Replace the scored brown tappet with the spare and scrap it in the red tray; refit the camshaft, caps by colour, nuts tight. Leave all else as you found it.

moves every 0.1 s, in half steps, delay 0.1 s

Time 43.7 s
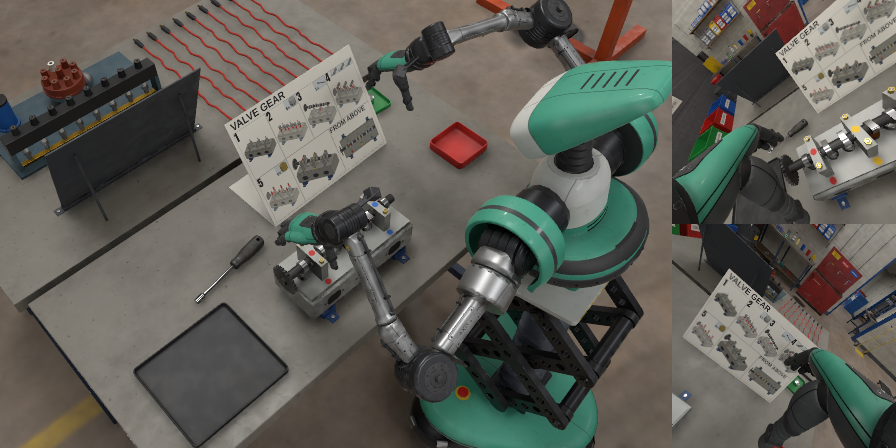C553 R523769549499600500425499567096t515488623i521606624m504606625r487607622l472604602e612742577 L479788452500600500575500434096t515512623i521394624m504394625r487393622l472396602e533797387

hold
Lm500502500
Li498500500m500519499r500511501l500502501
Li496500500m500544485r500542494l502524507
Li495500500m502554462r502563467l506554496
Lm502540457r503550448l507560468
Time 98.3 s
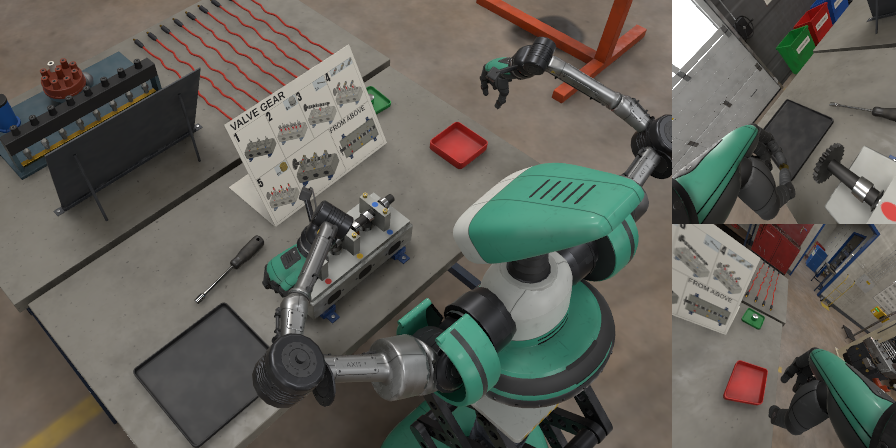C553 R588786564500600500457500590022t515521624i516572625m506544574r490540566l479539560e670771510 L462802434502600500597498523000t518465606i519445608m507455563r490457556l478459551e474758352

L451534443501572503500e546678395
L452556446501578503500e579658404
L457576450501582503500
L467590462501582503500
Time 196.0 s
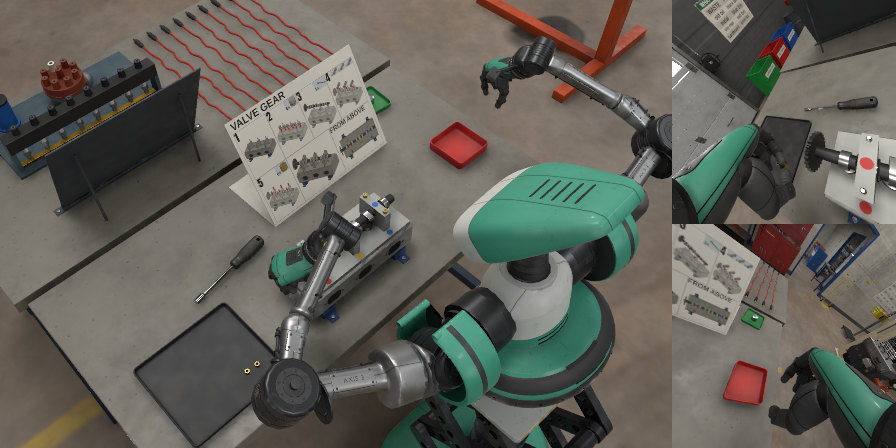C553 R588786564500600500457500590022t515521624i516572625m506544574r490540566l479539560e670771510 L466802438501600500600499498000t518465606i519445608m506455563r490457556l478458551e472759354

L433522428499554502500
L436538431499554502500
L442556438499554502500
L450570445502554501500
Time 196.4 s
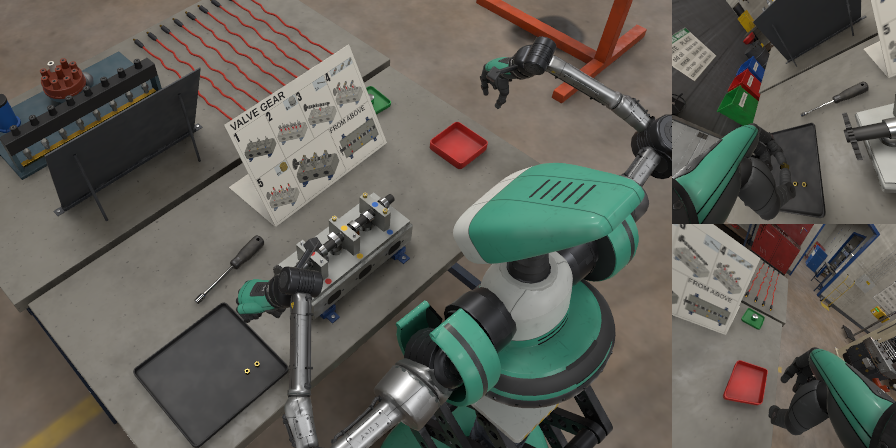C553 R588786564500600500457500590022t515521624i516572625m506544574r490540566l479539560e670771510 L450808421500600500589499455000t518465606i519445608m506455563r490457556l478458551e490791330

L457580454502548501500e564556471
L462586460499540502500e553544477
L468584465499524502500e540528485
L471580468e532518489
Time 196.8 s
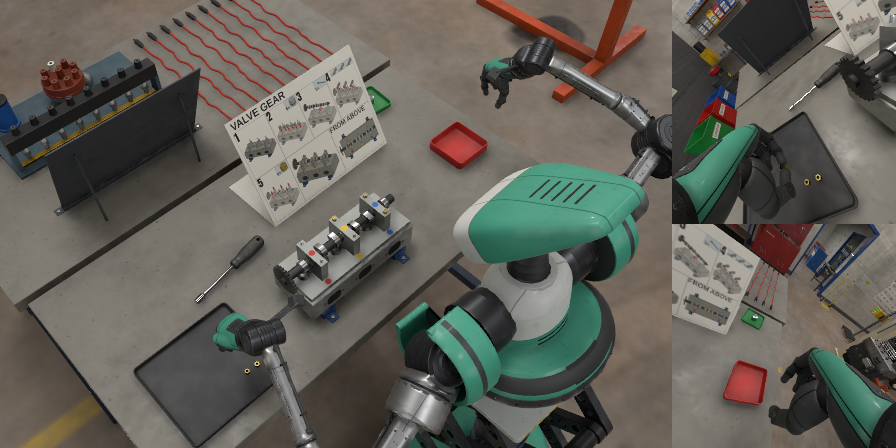C553 R588786564500600500457500590022t515521624i516572625m506544574r490540566l479539560e670771510 L440826411500600499570500429000t518465606i519445608m506455563r490457556l478458551e501800325

L478572474e525512490
L482562480e517508494
L490554488e512508496
L496542494
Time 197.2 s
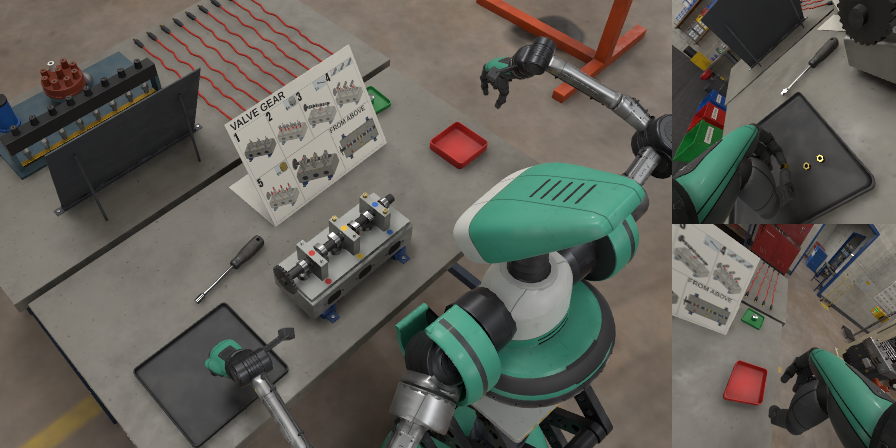C553 R588786564500600500457500590022t515521624i516572625m506544574r490540566l479539560e670771510 L436841406500600499569499428000t518465606i519445608m506455563r490457556l478458551e505802323

L501528498
L500512500
L500504500
hold
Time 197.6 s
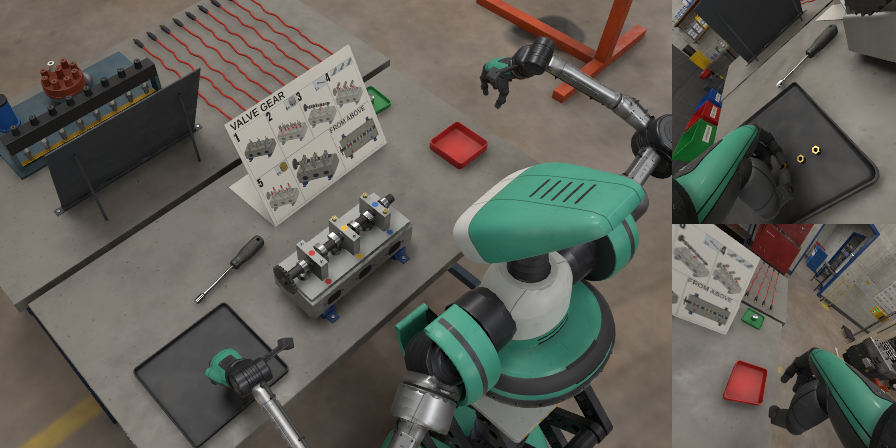C553 R588786564500600500457500590022t515521624i516572625m506544574r490540566l479539560e670771510 L436846406500600499569500428000t518465606i519445608m506455563r490457556l478458551e505803323

hold
hold
L500508500
L500516500e500492496
L501518498e498486495
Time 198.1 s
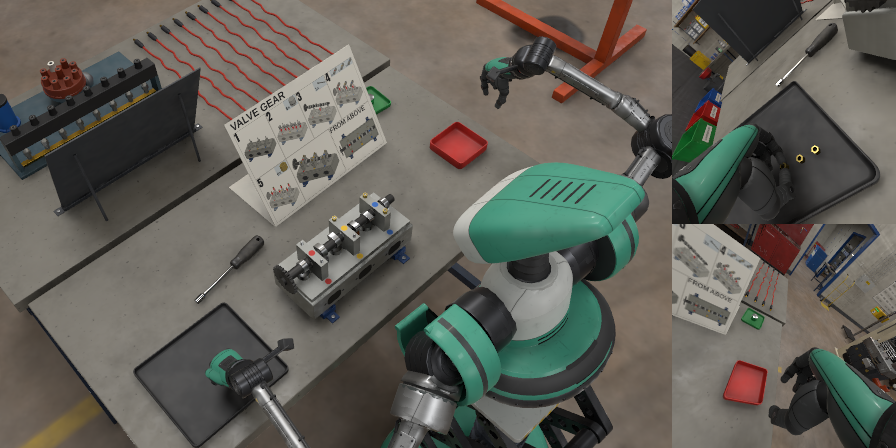C553 R588786564500600500457500590022t515521624i516572625m506544574r490540566l479539560e670771510 L436847406500600499569500428000t518465606i519445608m506455563r490457556l478458551e505803323

L500512500t500498499i501504497e498486495
L500504500502504501500t500499500i500502499e499490497
L500500500500508500500t500501500i500499500
L500500500500502500500t500502500i500499500
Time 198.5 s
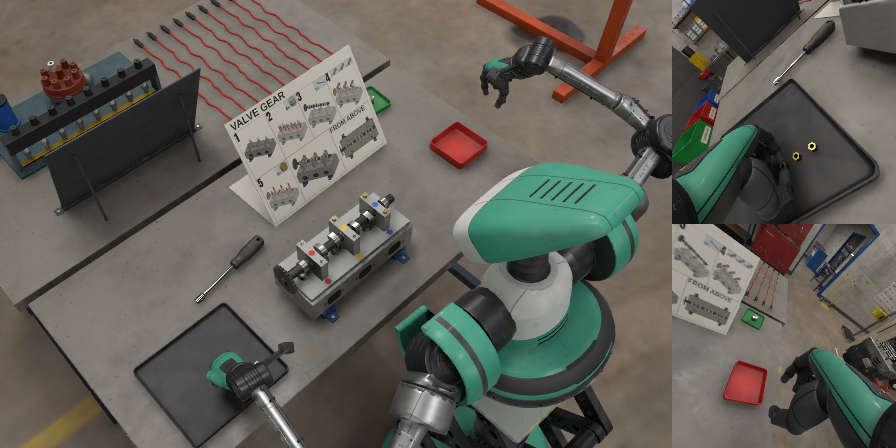C553 R588786564500600500457500590022t515521624i516572625m506544574r490540566l479539560e670771510 L436849406500600500567500426001t518466606i519444608m506455563r490457556l478458551e504799322

L500498500500494500500t500502500i500498500
Lt500503500i500497500
Lt500504500i499496500
Lt500502500i499495500m500501504r500501502l500501501
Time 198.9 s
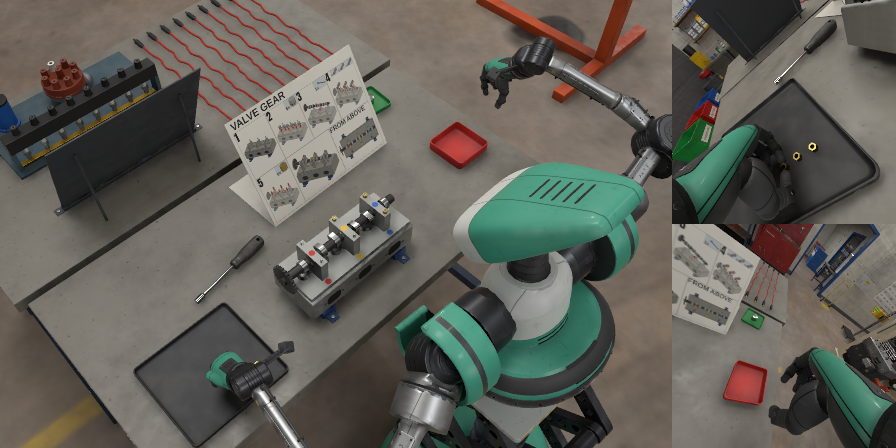C553 R588786564500600500457500590022t515521624i516572625m506544574r490540566l479539560e670771510 L436849406500600500569500428006t518470606i518441608m506455563r490457556l478458551e505799322

Lt500499500m500500506r500502506l501502505
L500496500m500500506r500501504l500501503
L500478500t500499500m500500506r500503504l501502505
L501456503m500500502r500502504l500500503
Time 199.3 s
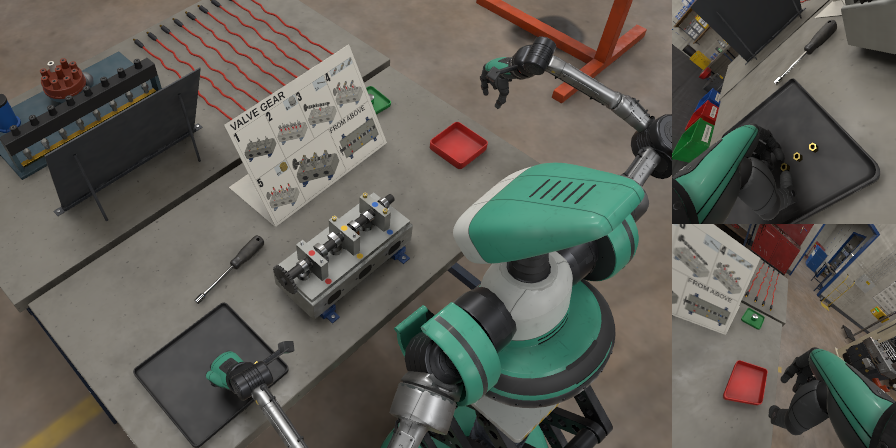C553 R588786564500600500457500590022t515521624i516572625m506544574r490540566l479539560e670771510 L435847406500600500569500428007t518469606i518437608m506456570r490459561l478460555e505799322

L507434509m500500502e492498504
L513420518m500500502l500500502e487498506
L519410530501502498500r500500502e475490510
L522408538500510500500m500500502e465480515
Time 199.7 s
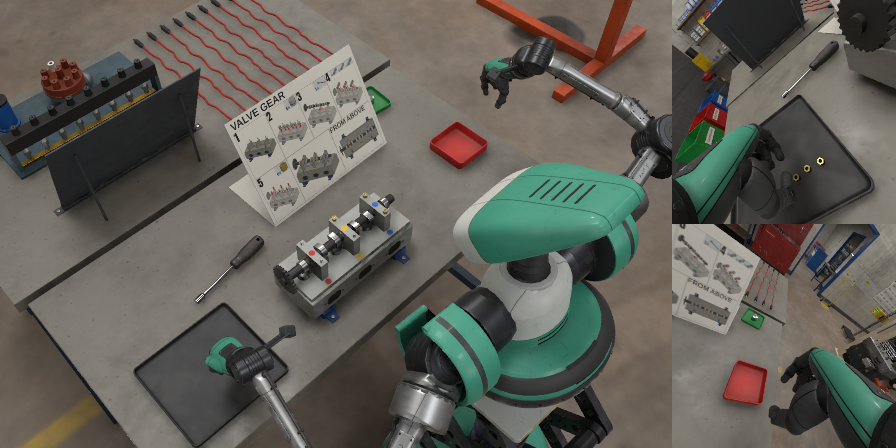C553 R588786564500600500457500590022t515521624i516572625m506544574r490540566l479539560e670771510 L437833409500600500569500428007t518469606i518437608m506456572r490461564l478460558e503799323

L526410544500536500500r500499501e456476520
L529410547500562500500m500500501r500499501l501501501e450470524
L533416555501574498500e441460533
L538424563501576498500e436446540
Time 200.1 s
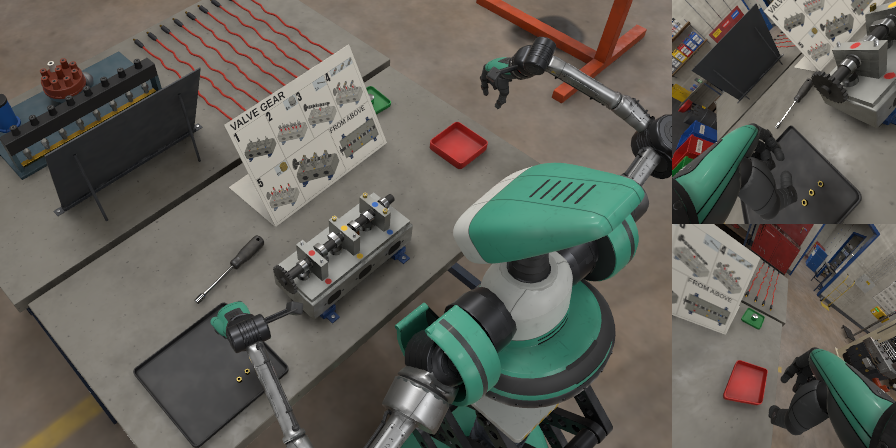C553 R588786564500600500457500590022t515521624i516572625m506544574r490540566l479539560e670771510 L445812420500600500537500407007t518469606i518437608m506457574r490460566l479461560e491791328

L545442573500576500500e438438545
L549456580500576500500e440428552
L554472584501576498500
L556488589501576498500
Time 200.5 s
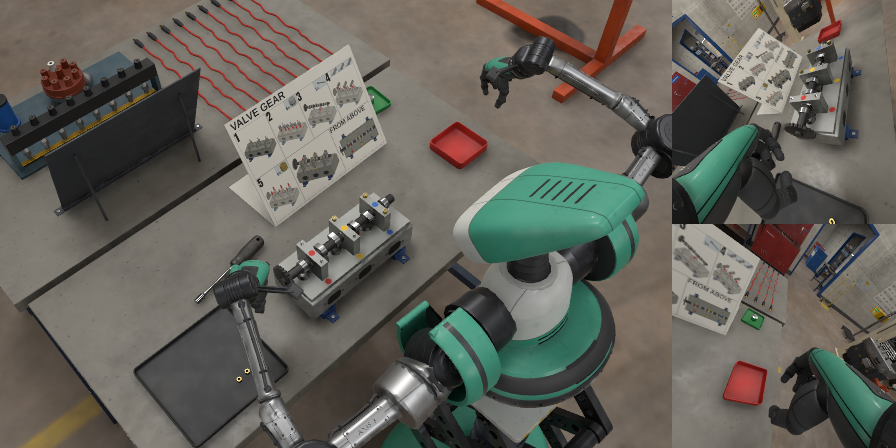C553 R588786564500600500457500590022t515521624i516572625m506544574r490540566l479539560e670771510 L455802437499600499481499402007t518469606i518437608m506457574r490460566l479461560e478776340

L556496591503574499500
L556502591503574499500
L558502590503576499500
L558502590503576499500e473444624
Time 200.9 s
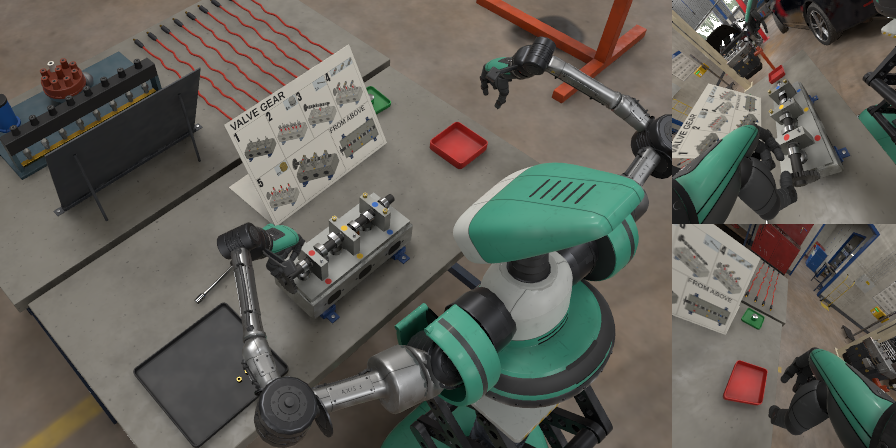C553 R588786564500600500457500591022t515521624i516572625m506544574r490540566l479539560e670771510 L466801454499600499437499423007t518469606i518437608m506457574r490460566l479461560e471764354

L558502590501574498500e484452635
L558500590501574498500e494468641
L558500586503574499500e504486644
L553502580502574501500e512510639
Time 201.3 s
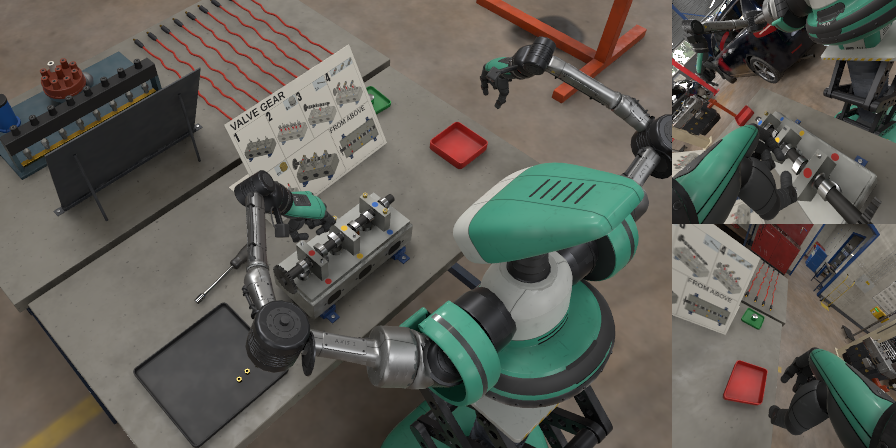C553 R588786564500600500457500591022t515521624i516572625m506544574r490540566l479539560e670771510 L481801475500600500403500475007t518469606i518437608m506457574r490460566l479461560e468753391

L547506569502574501500e523518632
L538510557500574500500e535514624
L528516540500576500500e542514605
L519522524502570501500e538512582
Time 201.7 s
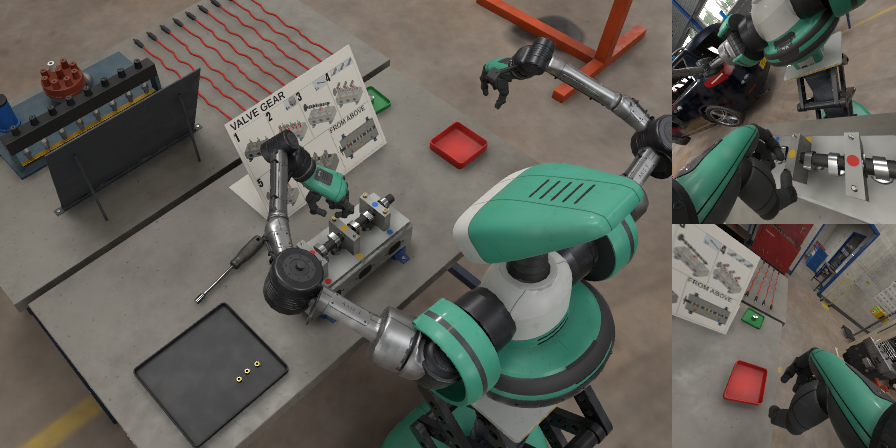C553 R588786565500600500457500591022t515521624i516572625m506544574r490540566l479539560e670771510 L489803488501600500405501531007t518469606i518437608m506457574r490460566l479461560e475756417

L509522510500544500500e524512545
L502510501e507508515
L499504497e500502500
hold
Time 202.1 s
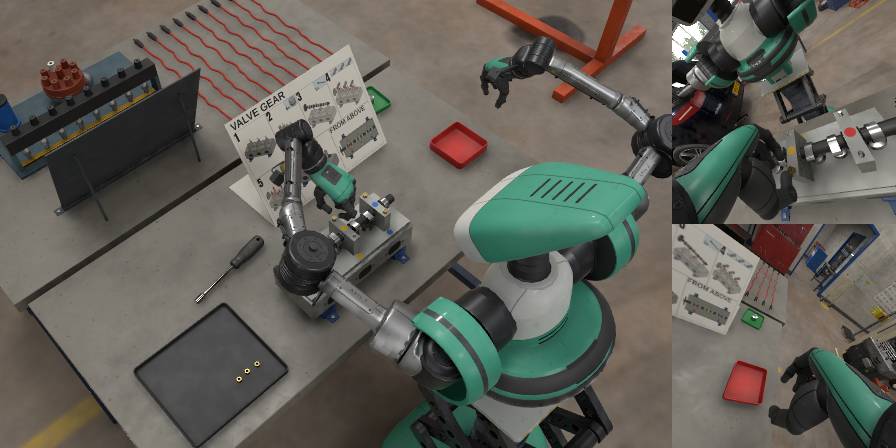C553 R588786564500600500457500590022t515521624i516572625m506544574r490540566l479539560e670771510 L491807489501600500413501549007t518469606i518437608m506457574r490460566l479461560e478758423

hold
hold
L500510500501500503500
L500520500
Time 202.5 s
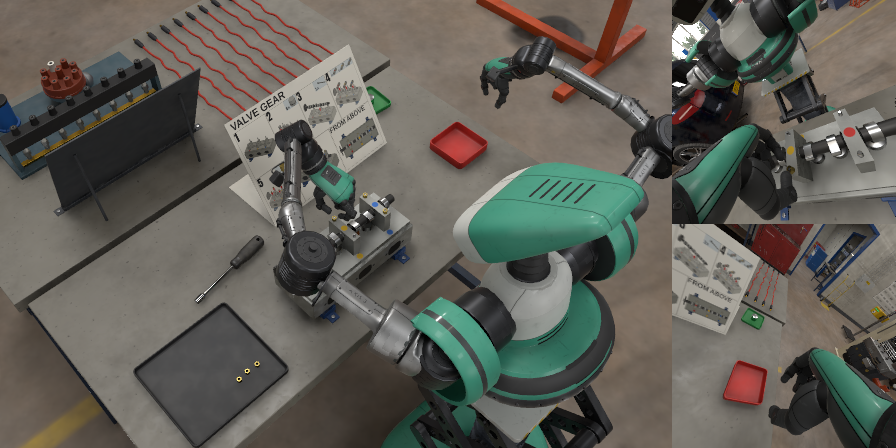C553 R588786564500600500457500591022t515521624i516572625m506544574r490540566l479539560e670771510 L491807489500600500413500549007t518469606i518437608m506457574r490460566l479461560e478758423

L500520500
L500514500t499497500i500503500
L500508500500494500500t500495500i501505500
L500502500500490500500
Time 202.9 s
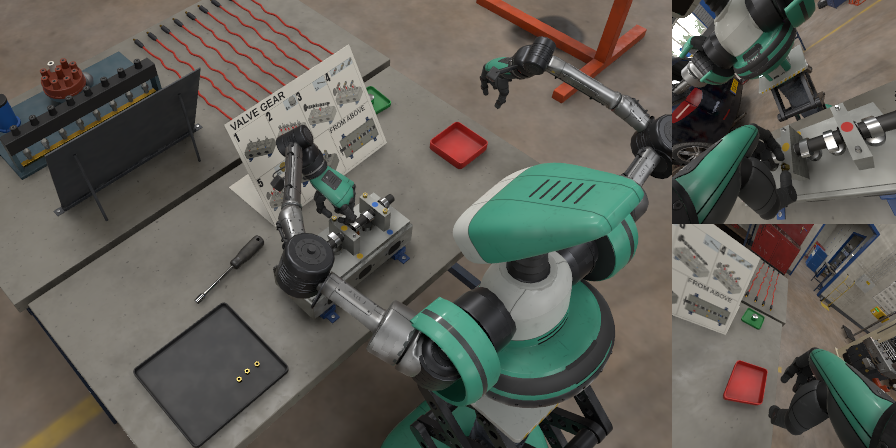C553 R588786564500600500457500590022t515521624i516572625m506544574r490540566l479539560e670771510 L490811489500600500412500548005t517468606i518438608m506457574r490460566l479461560e477760423

L500500500500492500500i500505500
Lt500503500i500505500
Lt500502500i500501500
Lt500498498i500502498m500500499r500500499l500500499
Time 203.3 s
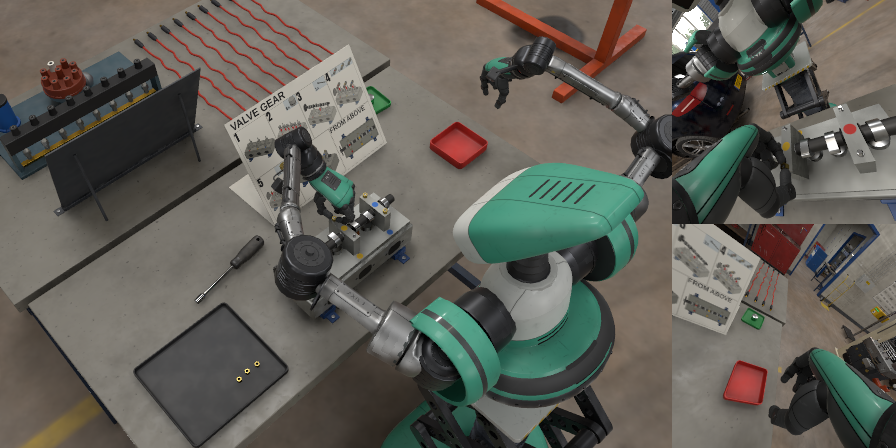C553 R588786564500600500457500590022t515521624i516572625m506544574r490540566l479539560e670771510 L491811489500600500410500544002t518467606i518443608m506457574r490460566l479461560e477760422

L498500499500492500500t501495497i501504496m500500497r500500497l500500497
L497500501500454500500t501497498i501503498l501500497e481496465
L497498501500414500500t500497499i500504499m500500497r500500497
L496498499502392501500t500496499i501505499m500500497r500500497l501499497e461482404
